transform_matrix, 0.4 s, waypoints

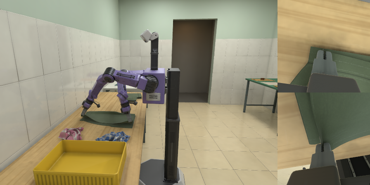R 230 164 56, -26 -2 -96, 6 -100 1, 3. L 669 78 58, 50 3 -86, 7 -100 0, 3. Base. Camera -32 1480 616, 14 -96 -24, -99 -14 -1
right matrix: 0.963 0.062 -0.263 0.230 0.057 -0.998 -0.024 0.164 -0.264 0.008 -0.964 0.056; gripper: 0.003
left matrix: 0.862 0.073 0.502 0.669 0.065 -0.997 0.032 0.078 0.503 0.005 -0.865 0.058; gripper: 0.003
base: 0.000 0.000 0.000

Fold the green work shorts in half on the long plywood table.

right matrix: 0.964 0.060 -0.260 0.229 0.057 -0.998 -0.018 0.182 -0.261 0.003 -0.965 0.034; gripper: 0.006
left matrix: 0.862 0.074 0.502 0.669 0.066 -0.997 0.033 0.088 0.503 0.004 -0.864 0.042; gripper: 0.005
